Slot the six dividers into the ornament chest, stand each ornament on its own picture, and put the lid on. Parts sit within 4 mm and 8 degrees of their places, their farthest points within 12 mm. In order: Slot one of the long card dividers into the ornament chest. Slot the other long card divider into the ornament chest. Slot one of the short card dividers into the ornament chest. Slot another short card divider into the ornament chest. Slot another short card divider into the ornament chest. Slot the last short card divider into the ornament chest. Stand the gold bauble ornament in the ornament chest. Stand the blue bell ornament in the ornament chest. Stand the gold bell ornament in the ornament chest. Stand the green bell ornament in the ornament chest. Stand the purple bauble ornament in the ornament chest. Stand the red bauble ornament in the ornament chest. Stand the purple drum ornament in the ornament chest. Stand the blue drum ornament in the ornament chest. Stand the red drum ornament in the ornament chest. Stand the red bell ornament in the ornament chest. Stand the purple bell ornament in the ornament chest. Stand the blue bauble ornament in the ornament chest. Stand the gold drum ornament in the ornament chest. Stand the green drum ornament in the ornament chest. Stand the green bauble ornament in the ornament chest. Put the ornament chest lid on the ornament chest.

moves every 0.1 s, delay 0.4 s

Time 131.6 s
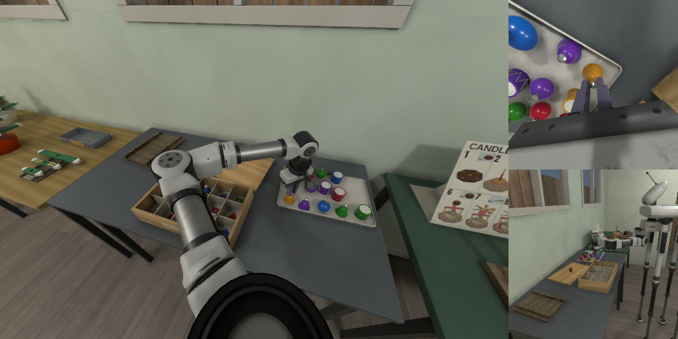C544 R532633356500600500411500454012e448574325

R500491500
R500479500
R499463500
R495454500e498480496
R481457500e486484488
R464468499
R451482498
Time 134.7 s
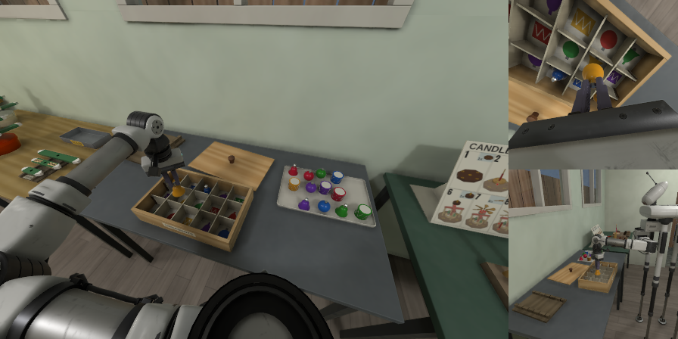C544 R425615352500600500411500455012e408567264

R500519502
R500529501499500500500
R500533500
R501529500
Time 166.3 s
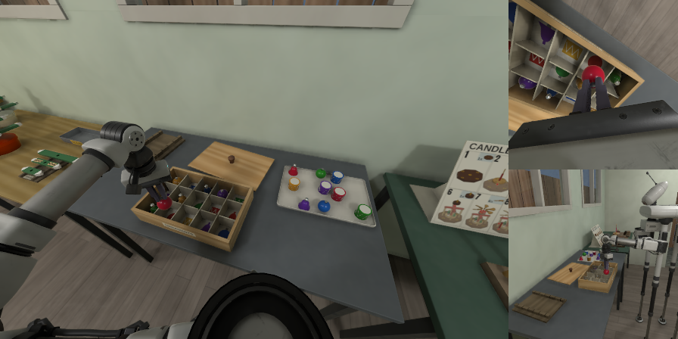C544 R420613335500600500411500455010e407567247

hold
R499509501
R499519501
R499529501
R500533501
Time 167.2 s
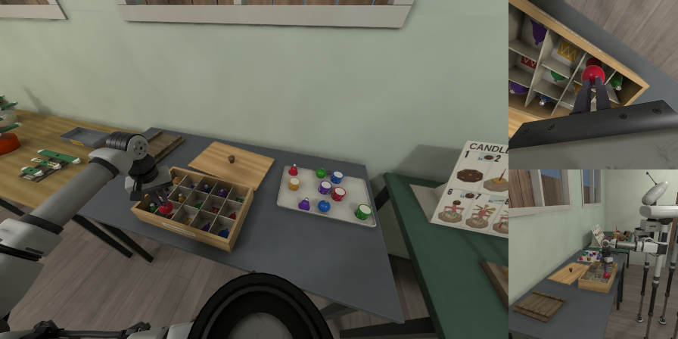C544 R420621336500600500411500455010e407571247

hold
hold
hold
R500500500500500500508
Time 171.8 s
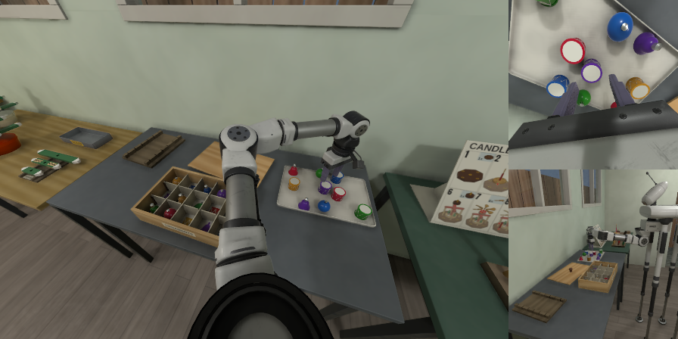C544 R571624367499600499411499454055e486564338

hold
R500507499
R499514498
R499519499
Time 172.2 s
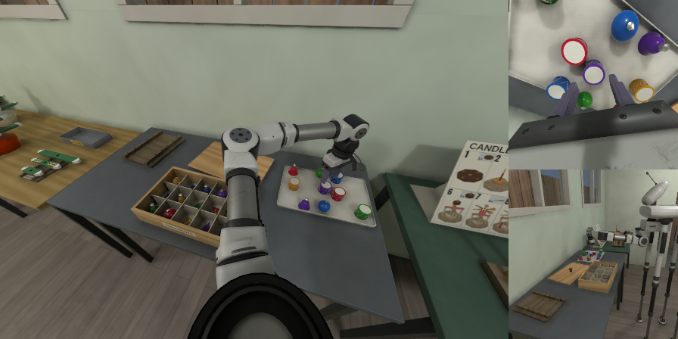C544 R572626368500600499411500454055e486565338

R500520500501500500497
R500518500
R500512500
R500507500
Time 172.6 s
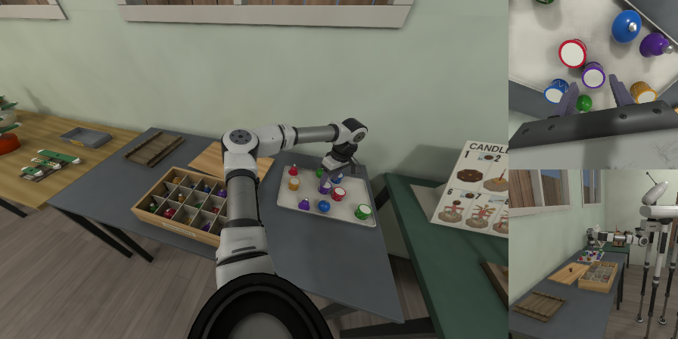C544 R571630367500600499411500454055e486567338

R500504500
hold
hold
R500500500500500500497
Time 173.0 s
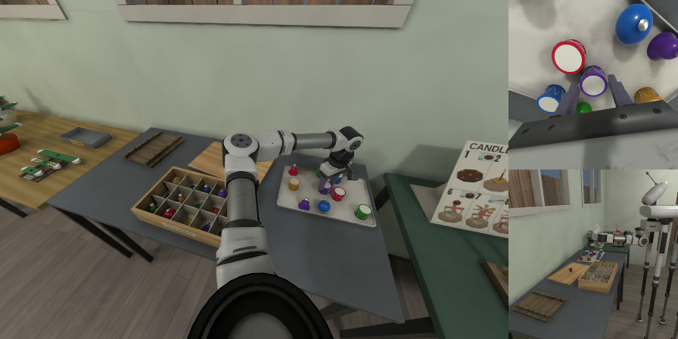C544 R571636367500600500411500454052e486570339

hold
R500500500500500500497
hold
R500500500500500500497
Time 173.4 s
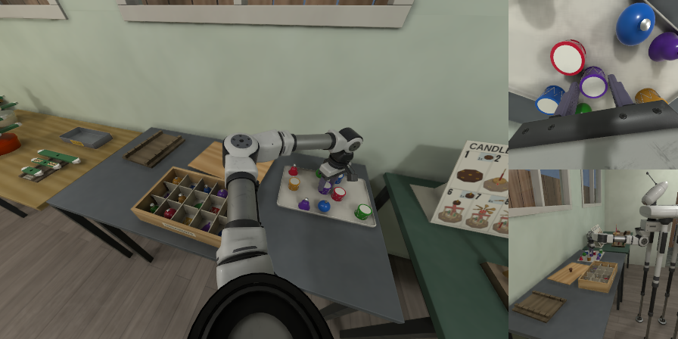C544 R571637367500600500411500454049e486570339

hold
R500500500500500500497
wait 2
R500491500
R500480500
R499464500
R496454500
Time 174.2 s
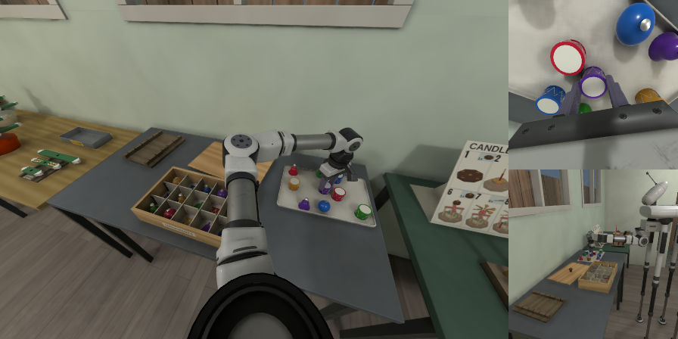C544 R571637367500600500411500454044e486570339

R483456499
R467466498
R453482497499500500500
R447494497
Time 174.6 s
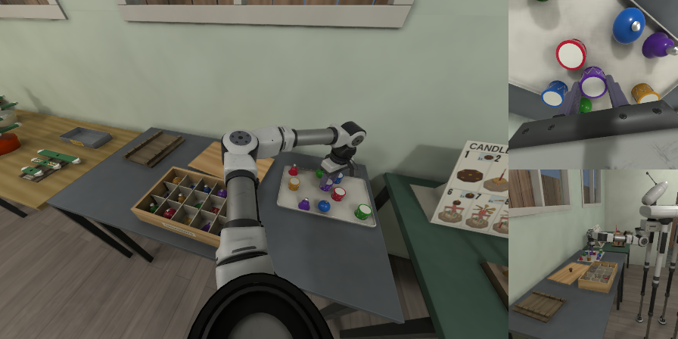C544 R571629367500600500411500454044e486566338

R444500497
R444500496500499500500
R444500496
R444500496
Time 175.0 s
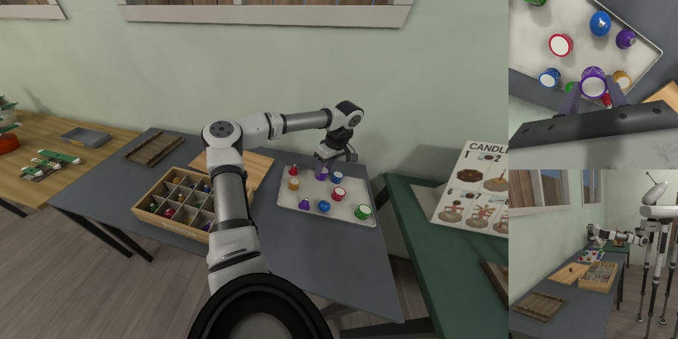C544 R559615366500600500411500455044e474559335

R444500497
R444500497499499500500
R444500496
R444500496
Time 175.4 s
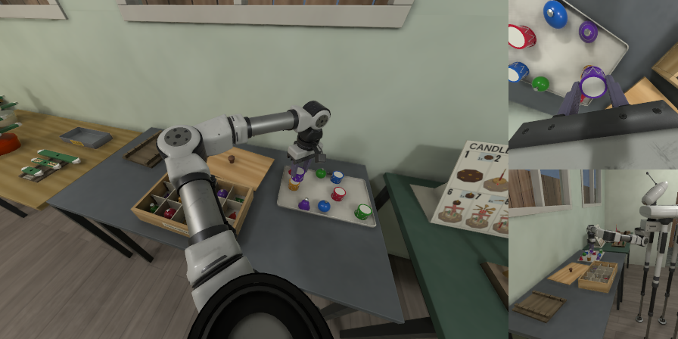C544 R536615365500600501411501454044e454559326

R444500496e468507468
R444500497
R445500496
R445500496
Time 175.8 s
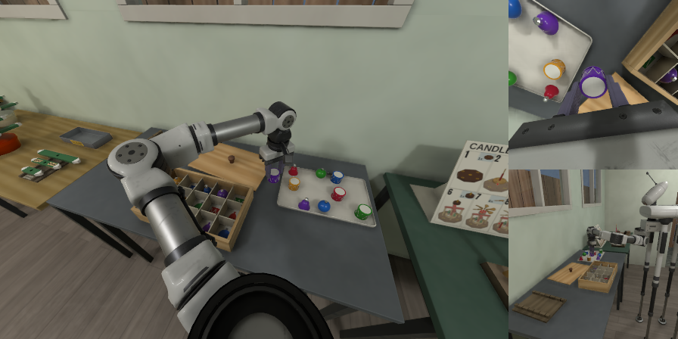C544 R512615364501600500412501453044e436560314

R444500496499499500500
R444500497
R444501497
R444500496
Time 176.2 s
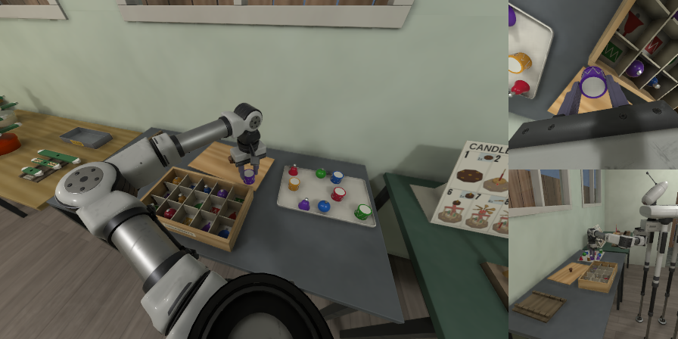C544 R488615362500600500412501453044e423563300

R444500496500499501500
R444500496
R444500496
R444500496
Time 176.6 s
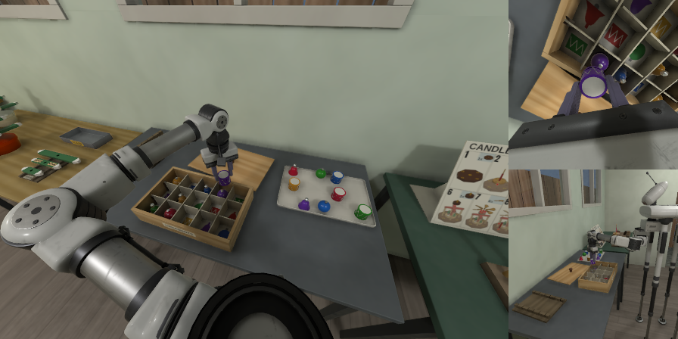C544 R465615361501600500412501452044e415564286

R445500496500499500500
R445501496
R448503497
R454505497
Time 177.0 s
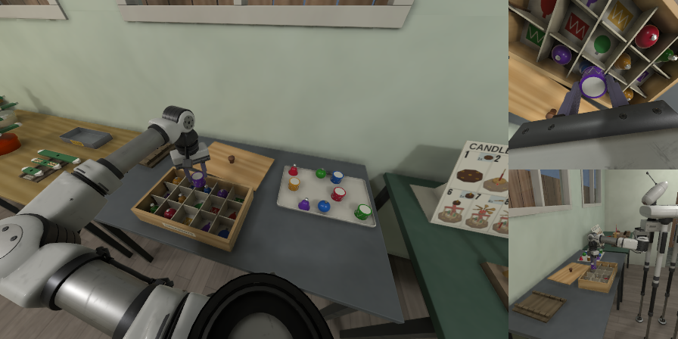C544 R438615359500600500412500452044e410566273

R468507498
R481508499
R492507500
R497504500
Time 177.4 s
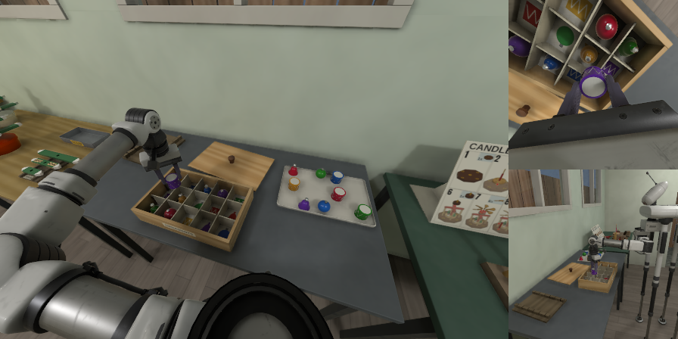C544 R418616358501600500413500451044e409567269

R500502500
hold
hold
hold
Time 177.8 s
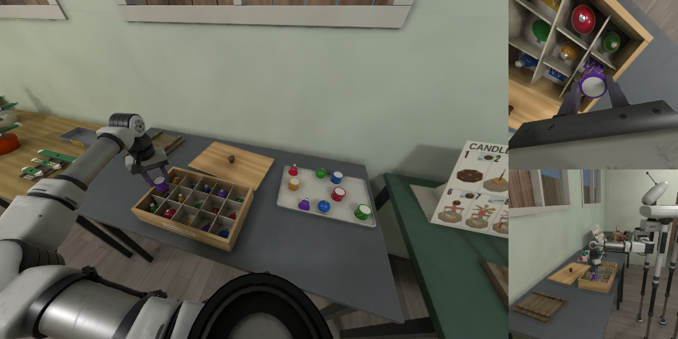C544 R409619358500600500413500451044e409569268

R501509500
R501519501
R501530501
R500534501
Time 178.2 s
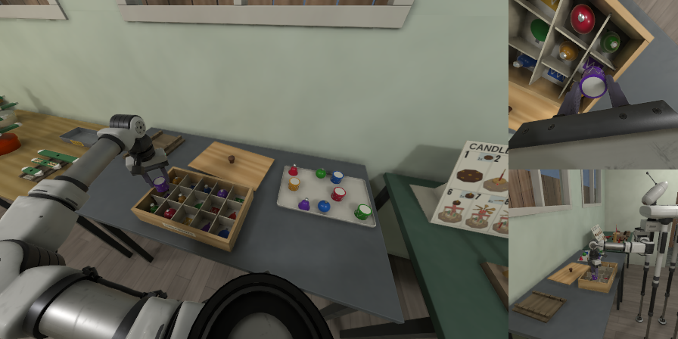C544 R408619358500600500413500451044e408569268

R500529500
R500520500
R500511500
R500506500
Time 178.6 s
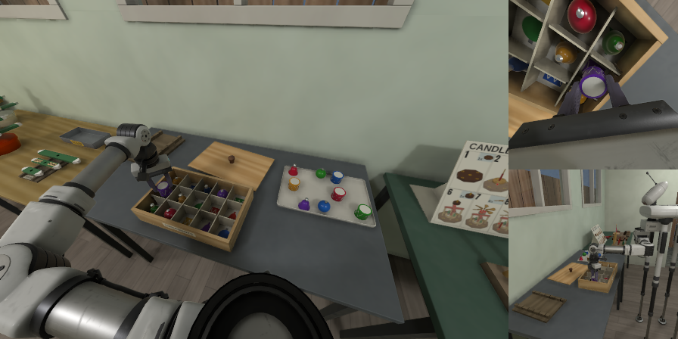C544 R409628358500600500413500451044e408573268

hold
hold
hold
R500500500500500500503
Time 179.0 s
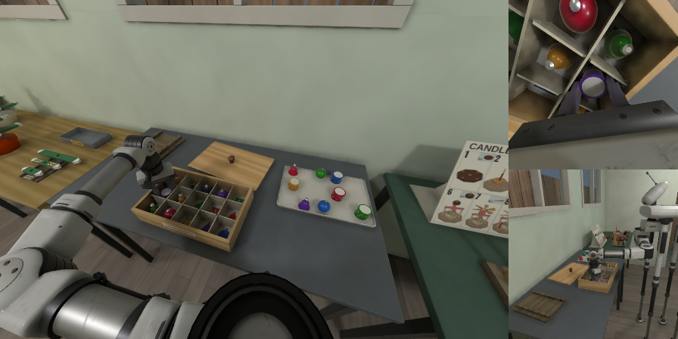C544 R409636358500600500413500451044e408577268

hold
R500496500
R500488500
R500478500
R500470500
R508468501
R522472503
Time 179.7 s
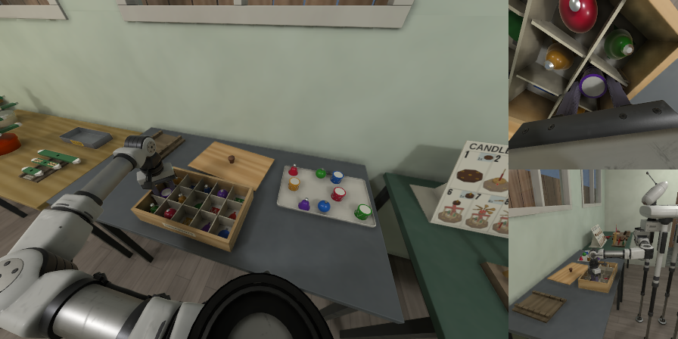C544 R409636358500600500413500451047e408577268

R536481506
R547492507
R553498508500500500503e504501516
R556500508500501500500
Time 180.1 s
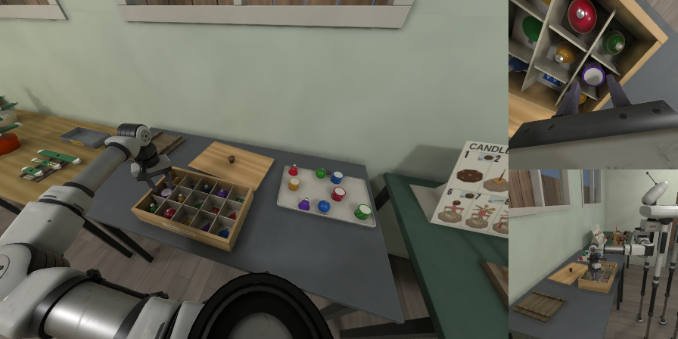C544 R410625358500600500413500451047e408572268

R556500508
R555500508
R555500508
R555500508
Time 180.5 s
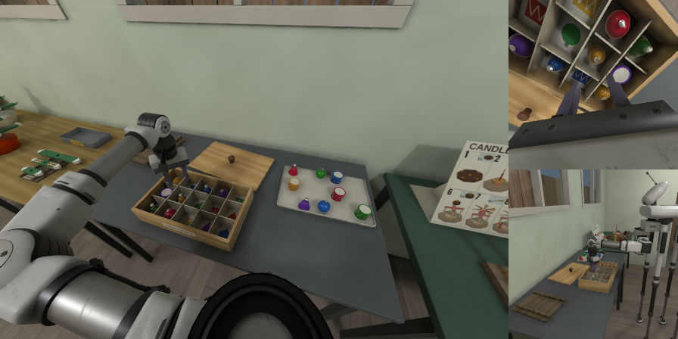C544 R428619361500600500413500451047e410569272

R555500508
R555500508500501500500
R555501508
R555501508
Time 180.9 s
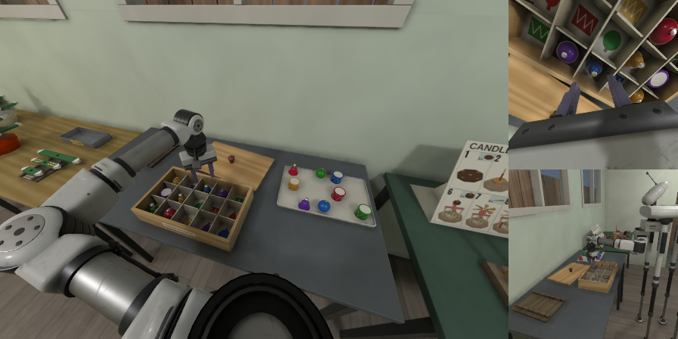C544 R454619364500600500413500452050e414567286

R554500508
R554499508
R555500508501501500500
R555500508
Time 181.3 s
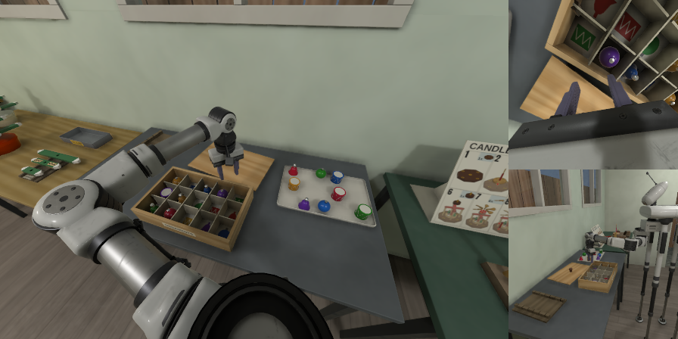C544 R475619367499600500412499452050e420566296

R555500508500501499503
R555500508500500499500
R555500508
R555500508501501500500
